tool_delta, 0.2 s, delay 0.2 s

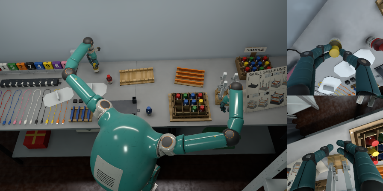R 463 1400 835, 0 100 -1, -96 0 28, 8, tips 0 -13 145, 12 11 146, -12 12 146. L -458 1450 1309, -1 100 -1, 70 0 -71, 18, tips 0 18 145, 12 -17 146, -12 -17 146. Base. Camera 1551, -4 82 57, 100 5 0

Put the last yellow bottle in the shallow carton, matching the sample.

R500500500t500501500i500499500m500499500 L515541426500500500485t500489496i500508497m500508497 B500500500
